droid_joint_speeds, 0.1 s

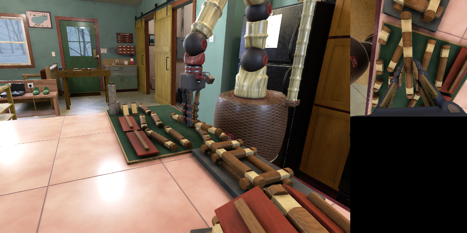R joints -2 5 34 105 -1 35 94, 503 10 79, 0 -1 -100, 100 -3 0, 24. Torso joints 293. Camera 1075 524 331, -66 -69 -30, -73 68 1

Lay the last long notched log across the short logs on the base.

[-0.17, -0.02, -0.03, -0.02, 0.01, 0.07, -0.53, 1.00, 0.000]
